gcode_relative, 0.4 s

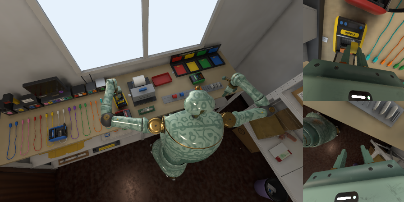R 371 -392 998, 0 0 -100, 77 -64 0, 44. L 436 541 918, -1 0 -100, -36 93 0, 20. Base. Camera -188 318 2043, 45 -7 -89, -8 -100 3

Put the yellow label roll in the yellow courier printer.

T2 G91 G1 X3.3 Y0.6 Z-41.6 A0.0 B0.0 C0.0 S13.7
